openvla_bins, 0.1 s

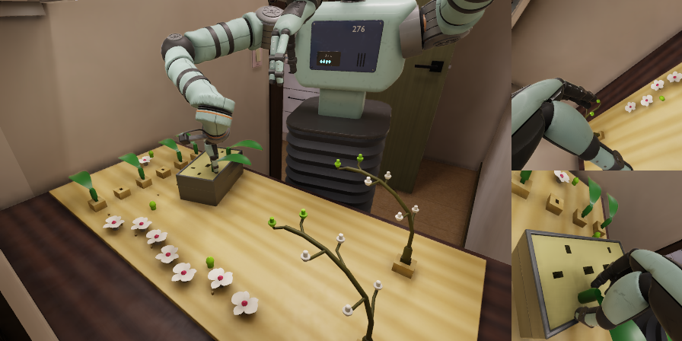R -113 -13 772, 7 88 47, -26 -44 86, 18, tips 13 18 105, 13 61 106, 6 36 61. L 53 -175 505, 3 87 49, 41 -46 79, 81, tips 13 10 103, 18 -89 104, 3 -89 105. Base. Camera 474, -3 -87 -49

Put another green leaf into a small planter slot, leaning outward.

126 126 127 128 128 128 58 128 128 128 128 128 128 128 128 128 128 128 128 128 128 128 255 128 128 128 128 128 128 128 128 128 128 128 128
